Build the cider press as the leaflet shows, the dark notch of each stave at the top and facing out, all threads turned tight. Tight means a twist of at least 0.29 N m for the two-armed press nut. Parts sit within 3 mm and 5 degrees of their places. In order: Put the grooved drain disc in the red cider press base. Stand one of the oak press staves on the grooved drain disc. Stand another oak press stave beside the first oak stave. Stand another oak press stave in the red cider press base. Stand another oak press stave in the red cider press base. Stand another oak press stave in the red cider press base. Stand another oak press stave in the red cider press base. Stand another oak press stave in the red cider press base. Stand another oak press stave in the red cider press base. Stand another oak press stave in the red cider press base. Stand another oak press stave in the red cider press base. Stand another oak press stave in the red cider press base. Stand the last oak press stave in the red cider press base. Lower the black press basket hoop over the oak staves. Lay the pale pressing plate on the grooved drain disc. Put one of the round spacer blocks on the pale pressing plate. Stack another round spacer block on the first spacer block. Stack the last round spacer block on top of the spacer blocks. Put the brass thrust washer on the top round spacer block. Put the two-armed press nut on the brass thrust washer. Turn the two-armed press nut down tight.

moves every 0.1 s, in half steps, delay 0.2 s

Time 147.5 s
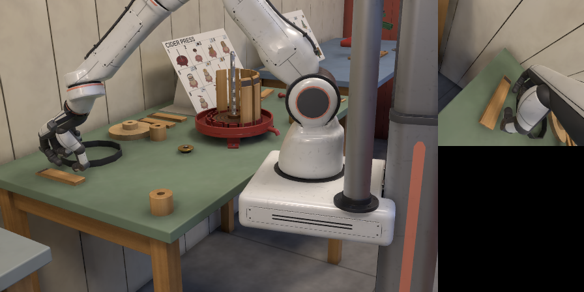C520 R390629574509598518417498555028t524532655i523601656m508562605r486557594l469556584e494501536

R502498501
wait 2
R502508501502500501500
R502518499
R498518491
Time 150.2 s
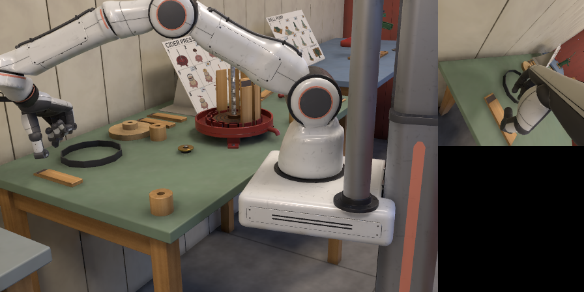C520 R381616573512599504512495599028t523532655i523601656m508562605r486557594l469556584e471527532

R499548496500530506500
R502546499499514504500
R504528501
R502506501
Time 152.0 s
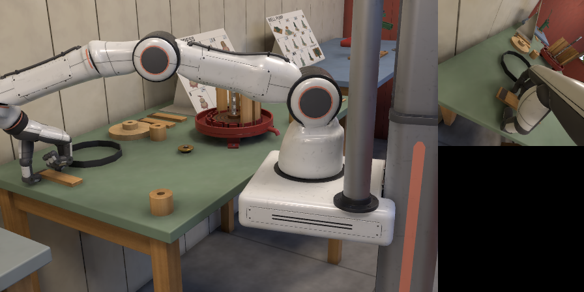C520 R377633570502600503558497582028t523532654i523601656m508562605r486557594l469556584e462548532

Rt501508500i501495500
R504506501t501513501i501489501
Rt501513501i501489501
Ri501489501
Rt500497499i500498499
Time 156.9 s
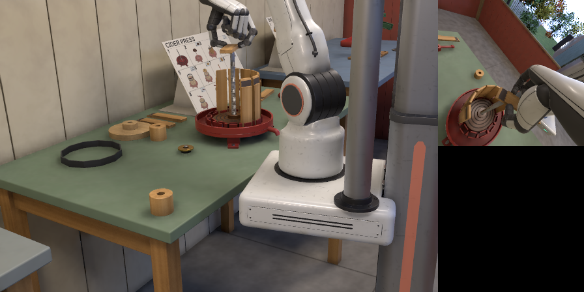C520 R507564644502600494598497478016t524541654i524592656m509564589r486560580l469560572e526493563

R497514497t502511496i502489496
R497518497t502510496i502490496
R501514496t501509497i502491497
Ri501491497
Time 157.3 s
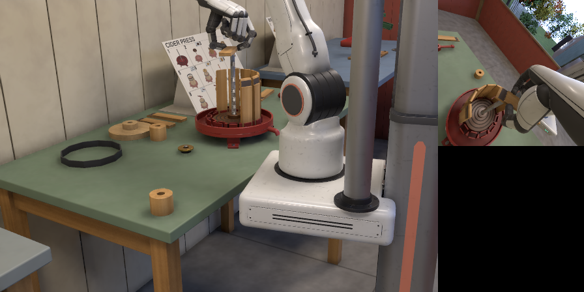C520 R506566644503600494597496478016t525540654i525592656m509564589r485561579l469560572e525494563

R501504498
R501504498500502500500t501508498
Ri501492498
hold
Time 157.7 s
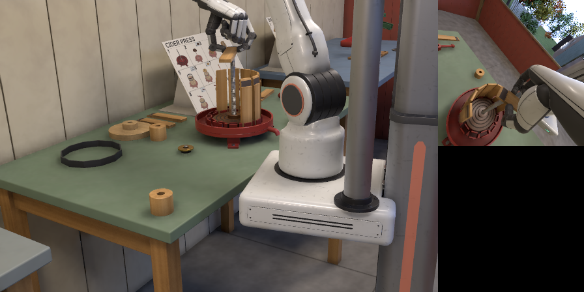C520 R506567644503600495597496478016t525540654i524592656m509564589r485561579l469560572e525494563

Rt500507498i501493498
Rt500505499i501495499
Rt500504499i500496499
Rt501503499i501497499
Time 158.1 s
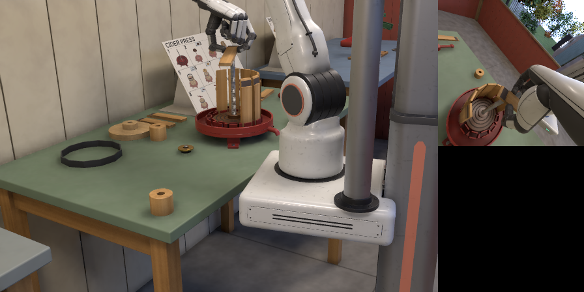C520 R506567644503600495597496477017t524540654i524592656m509564589r485561579l469560572e525494563

R501504498t501502500m500500501l500499501
R501506496m500500502r500500501l501499501
R501508496i500497499m500499503r500500502l501499502
R501512496t500502499i500498499m500499503r500499503l501499502
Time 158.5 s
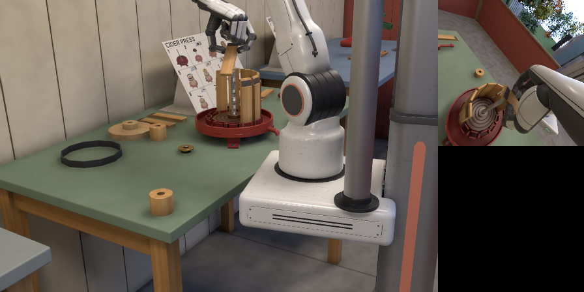C520 R506568644503600495597496477018t524539654i525592656m509564589r485561579l468559572e525494563

R501516496m500499503l501499503
R501520496m500500503r500499502
R501520498r500499502
R501518498m500500502l501500501
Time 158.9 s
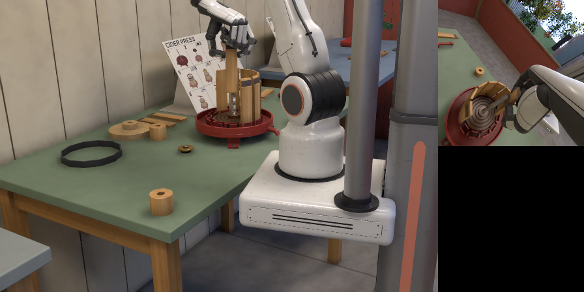C520 R506571643503600495597496477017t524539654i524592656m509563593r485560583l469558575e525494563

R501514498i500498500r500500501l501500501
R502508499r500500501
Rm500500501l501499501
hold
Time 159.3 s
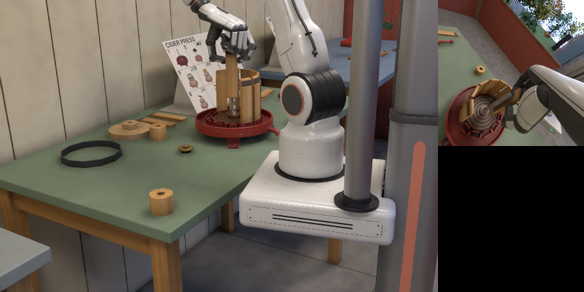C520 R506575643503600494597496477017t524539654i524593656m509563595r486559584l469558576e525494564

Rr500500501
hold
hold
R501498498
R501498496
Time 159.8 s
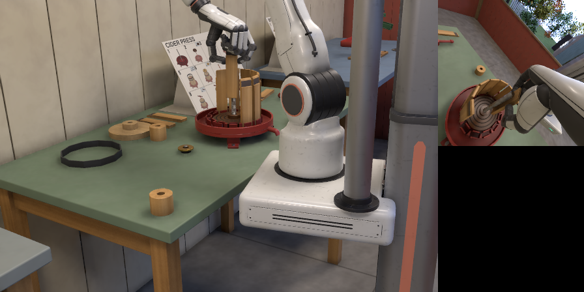C520 R506575643503600495597496477018t524539654i524593657m509563596r486559586l470557577e525494564

hold
hold
R501498498
hold
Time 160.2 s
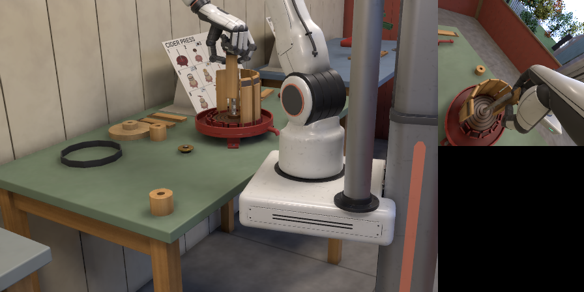C520 R506575643503600495597496477018t524539654i524593657m509563596r486559586l470557577e525494563

hold
R502500501
hold
hold
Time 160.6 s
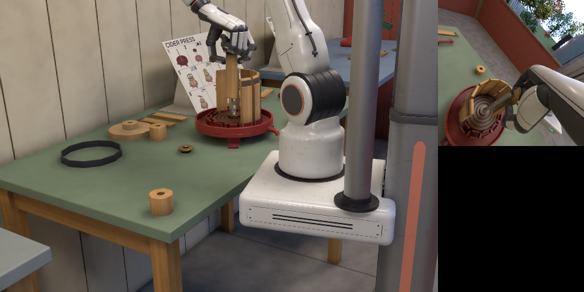C520 R506575643503600495597496477018t524539654i524593657m509563596r486559586l470557577e525494563

hold
R497502480504500499500t501504499i501496498
R494508463509500496500t500506499i501494497m500500497r500501497l500501498
R491510445512498495500m500500496r500501496l500501497
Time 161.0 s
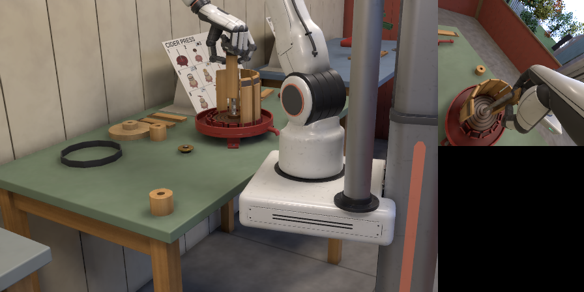C520 R506576643503600495597496477018t524539654i524593657m509563596r486559586l470557577e525494564

R487514436510498495500t500506499i501494498m500500496
R493514431507494496500m500501496r500501497l500501497
R499516437505488497500r499501497
R506520450506484500500t501506498l500501498
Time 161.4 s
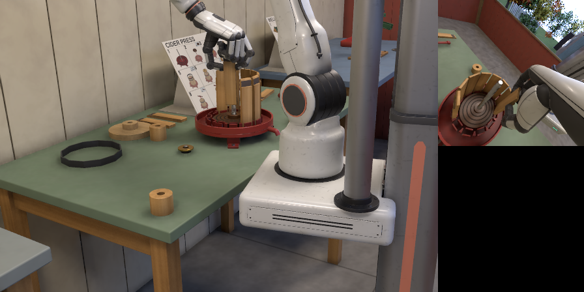C520 R504579631507600503597494478017t524539655i524592656m509563592r486560582l469558574e527490555

R509526463506484500500
R510528480509488498500
R507530492509492498500
R504530501506496500500
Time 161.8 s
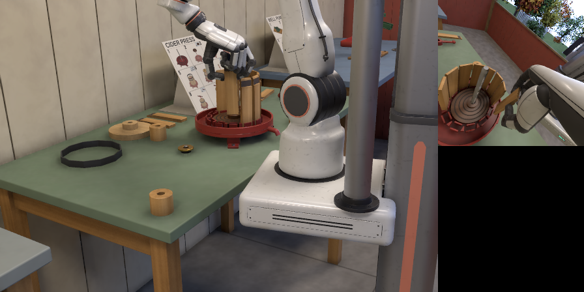C520 R505584622507599510599494489017t524540655i525592656m509564590r485560580l469559572e532486545

R502526507506498500500
R503514505
R500502500502500501500
hold
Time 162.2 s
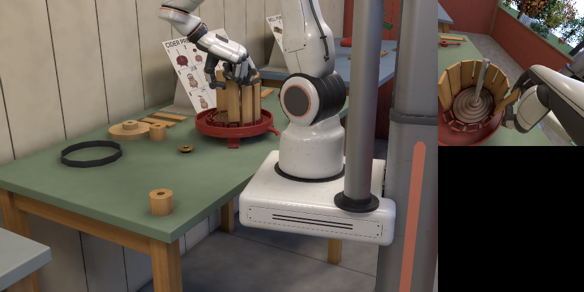C520 R506590623508598515599493492017t524540655i525592656m509564590r485560580l469559572e532486544

hold
R502500501
R504500501501500504500
R504498501502500507500
R502498501503500505500
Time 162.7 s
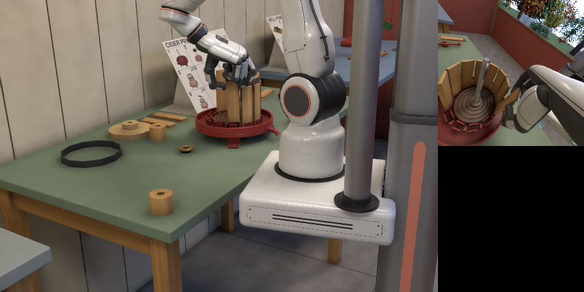C520 R506590623508598516599494492017t524540655i525592656m509564589r485560580l469559572e532486544

R502502499
R502506499
R502508501
R499508502499500502500
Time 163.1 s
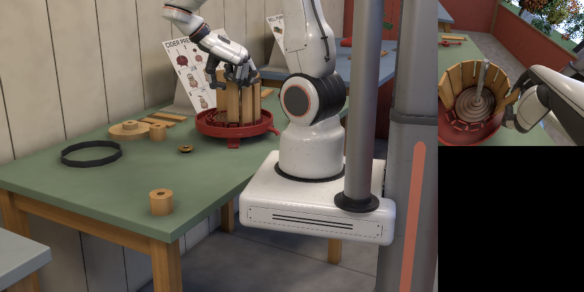C520 R506591623504598517600497492017t524540655i525592656m509564589r485560580l469559572e533486543

R499510502498500501500
R501510502
R501508502496500501500
R502504501
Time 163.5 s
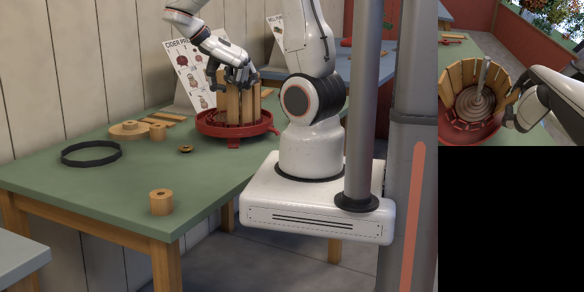C520 R506593624504599516600497492017t524540655i525592656m509564589r485560580l469559572e533486543

hold
hold
hold
R500500500t500503499i500497499
R500502500t500500499i500499500
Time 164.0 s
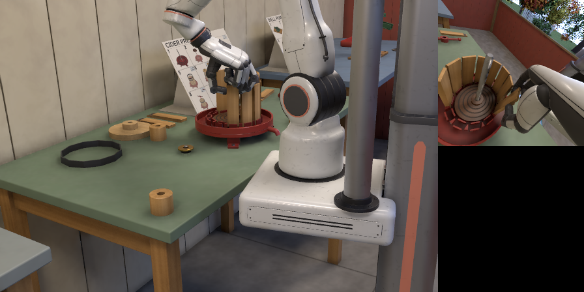C520 R506594624504599514600498492017t524540655i525592656m509564589r485560580l469559572e532486545

R501504498t500499500i500501500
Rt500498500i500502500
R501502496t500498500i500503500
R501500496t500497501i500503500
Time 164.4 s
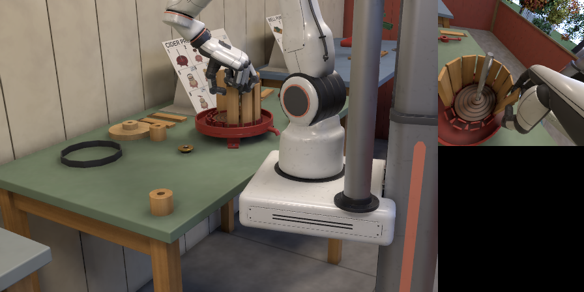C520 R506595624504599515600497492019t524538654i524593657m509564589r485560580l469559572e532486545

Rt499494500i499507499m500499506r500500504l501498504
Rt499496500i499505500m500499508r500498505
Ri499504500m500500508r500497510l501498508
Rm500500508l501499506
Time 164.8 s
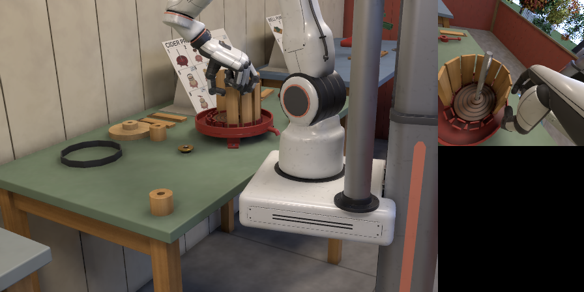C520 R506595623504599515600497492026t524534655i524599656m509563593r485560582l469558574e532486545

Rm500499507r500500505
Rm500499506r500500503l500500502
Rr500500503l500500502
Rm500500502l500500502
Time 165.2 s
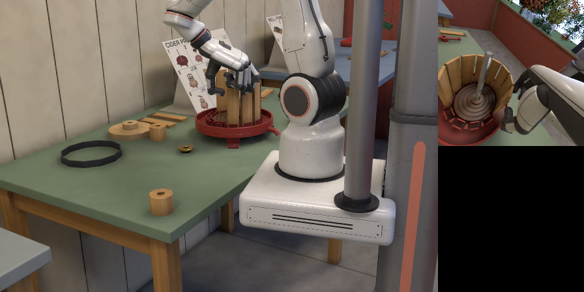C520 R506595623504599515600497492028t523532655i523601656m509562603r485558590l469556581e532486545

Rr500500502l501500502
hold
Rl501499501
hold
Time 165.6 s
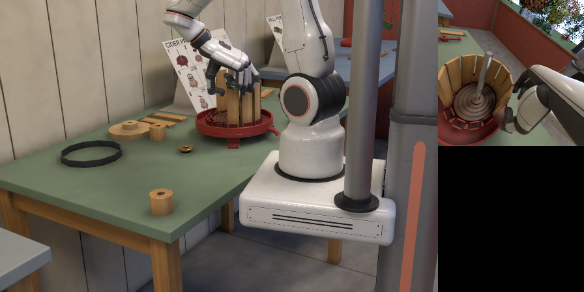C520 R506595623504599515600497492028t523532655i523601656m509562605r486557593l469556584e532486545

hold
R498498491
R499496483
R500490479
R502484480
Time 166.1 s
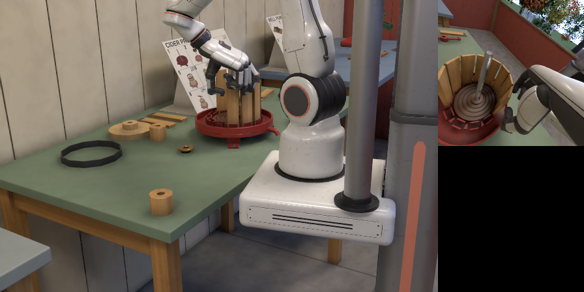C520 R506595623504599514600497492028t523532655i523601656m509562605r486557594l470555584e532486544

R500476479
R499470481
R499466483
R499466487
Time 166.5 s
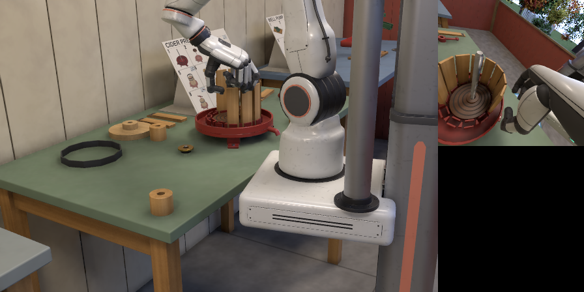C520 R506592618504599515600498492028t523532655i523601656m509562605r486557594l470555584e535485541

R500480492
R501494498
hold
hold
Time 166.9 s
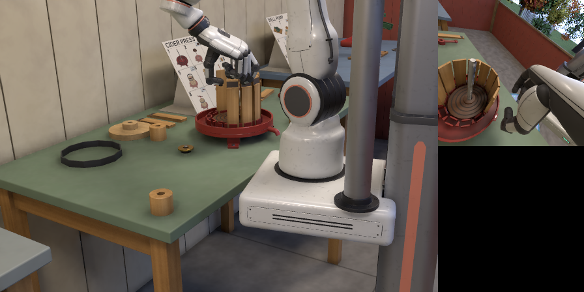C520 R505585616503599515600498492028t523532655i523601656m509562605r486557594l470555584e537484537

hold
hold
hold
R502500501
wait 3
Rt506503501i500505502m500500501
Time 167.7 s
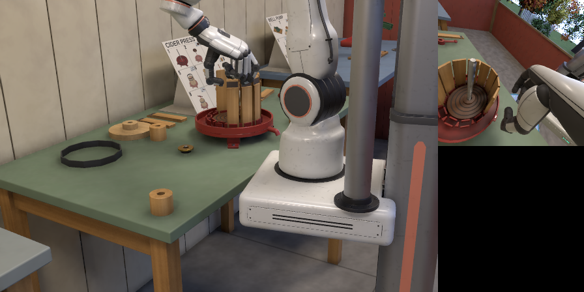C520 R505586616504599515600498492028t523532655i523601656m509562605r486557594l470555584e537484538

Rt536521504i499530509m499499521r500499507l500500502
Rt563549493i504568504m496541565r498512549l500499519
Rt565574473i506587484m496616563r492572576l490531557
Rt533584454i514568474m498645521r490633547l474591553
Rt496571453i512530483m501609480r492635495l470611520
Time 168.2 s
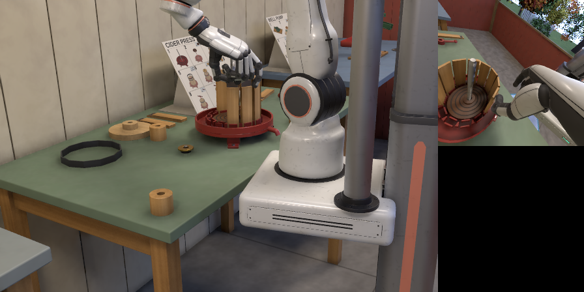C520 R505586616504599515600498492029t573563656i524650666m506576654r485558624l470553596e537484538

R500500500500500500500t483543471i508510491r497581467l481584484
Rt489515489i501498503m501509493r499527478l496532482
Rt497491508i491470524m499471518r500493506
Rt492469519i487423540m499403522r503436531l503476515
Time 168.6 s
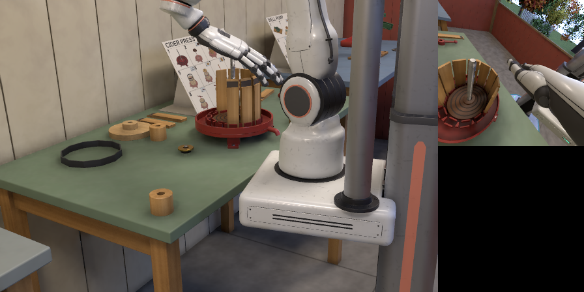C520 R505586616504599515600497492038t585645605i537699642m506709653r475702642l442665630e537484538

Rt477450519i489384530m502362476r508373507l516416513
Rt459438504i497398509m504389436r510372451l524392471
Rt459446494i501441496m504449435r507420428l519420444
Rt471465490i501482496l513469448
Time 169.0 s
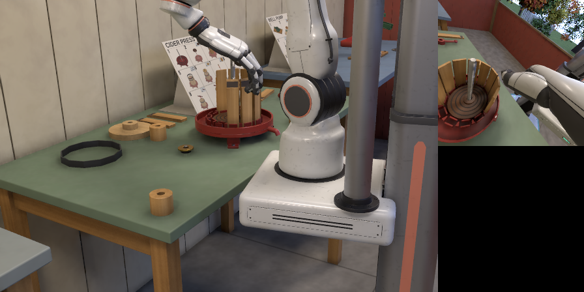C520 R505586616503599515600498492000t567609625i522605683m505586657r481605665l453611648e537484538

Rt488487496i500496499m500499490l505497477
Rt496498496i500498499r500500492l502500492
Rt497498497i500498500
R498488499t498498498i500498499
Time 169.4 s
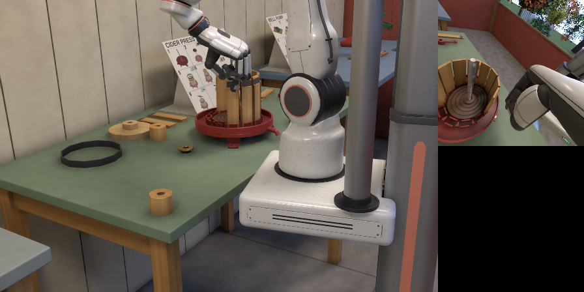C520 R505586616504599515600497492000t533565617i524570677m509562607r486556599l468554588e537484538

R495472503500498500500t497498498i500499500
R478464510495490503500
R453468520492478506500
R431482538490468507500
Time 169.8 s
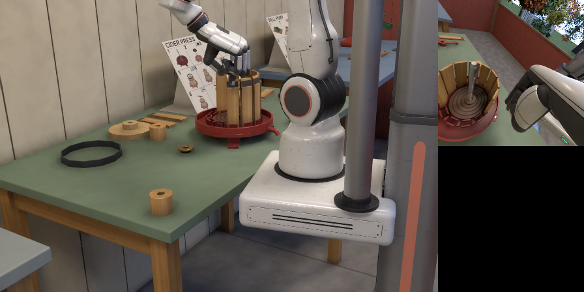C520 R504582616503599514600498494000t530563614i525566676m509562606r486557594l468555585e538484537

R417502555488460507500
R413520569490454505500
R416528576494452505500
R421532577496454505500
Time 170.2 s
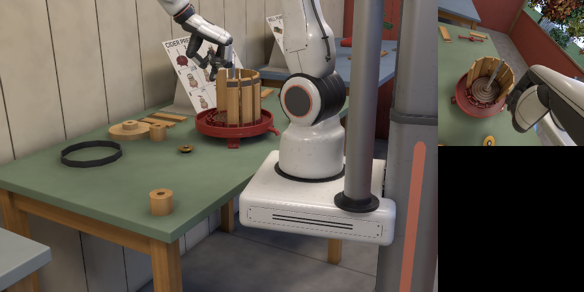C520 R488580626496600505598503519000t529563614i525567677m509562606r486557594l468555585e532486542

R423536580498454506500
R426538576501456504500
R423540578503456505500
R424538576503458505500
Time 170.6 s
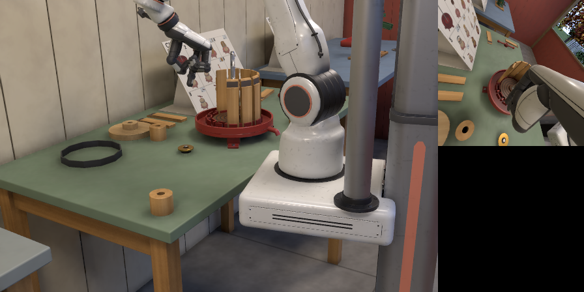C520 R471587643495600499586505551000t529563614i525567677m509562606r486557594l468555585e521491553

R426538576505458506500
R426540576507456506500
R426542576509456505500
R426542574512458503500
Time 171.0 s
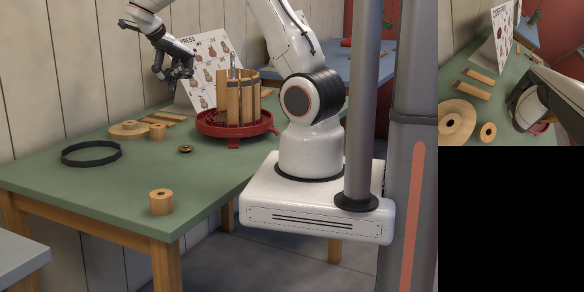C520 R455596660495600497565506576000t529563614i525567677m509562606r486557594l468555585e511499563

R426542574512458503500
R427546573512458503500
R427548571513460504500
R431552565515464504500
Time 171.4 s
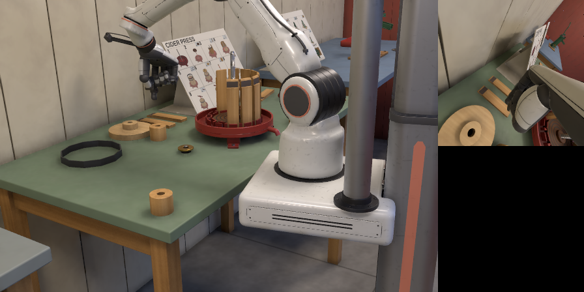C520 R440605674496600499541503591000t529563614i525567677m509562606r486557594l468555585e503509572

R435556558515468504500
R449556546511476505500
R469546528509488505500
R485528515507494504500
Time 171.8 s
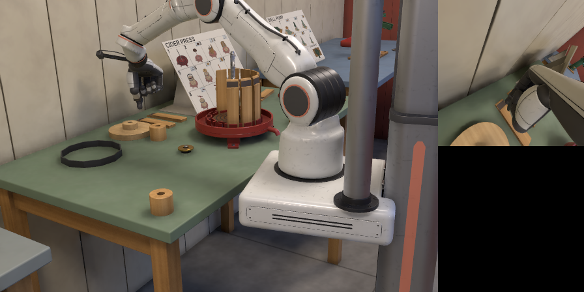C520 R425617690496600505514496599000t529563614i525567677m509562606r486557594l468555585e496523581

R495510503
R502500501
hold
hold
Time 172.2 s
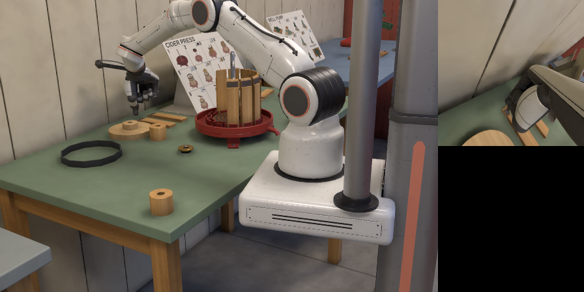C520 R421624694494599508508492599000t529563614i525567677m509562606r486557594l468555585e494529584

R499508498499502502500
R497516495
R505516491
R514508487
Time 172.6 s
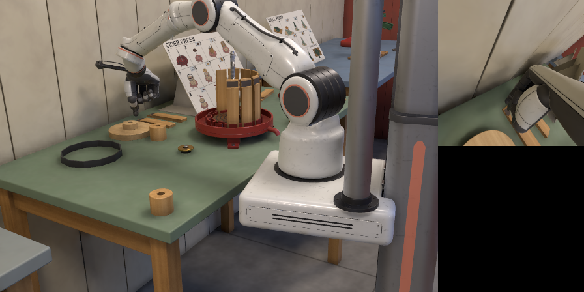C520 R420625694493599508509493599000t529563614i525567677m509562606r486557594l468555585e494529584

R521500483
R526500483
R528498481
R528498481
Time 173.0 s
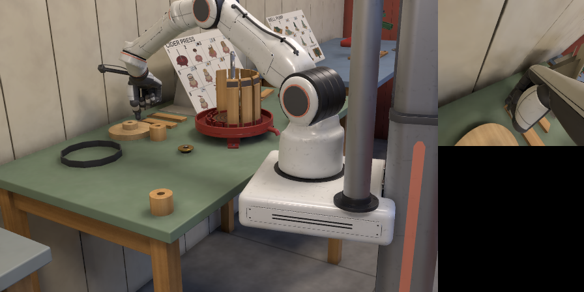C520 R423627692493599508509492599000t529563614i525567677m509562606r486557594l468555585e495527583

R526498481
R526498481
R529498479
R526496481
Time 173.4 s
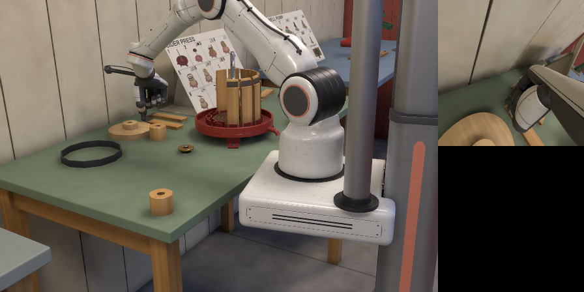C520 R429627687493599509509492599000t529563614i525567677m509562606r486557594l468555585e498521581

R516496488
R506498493
hold
hold
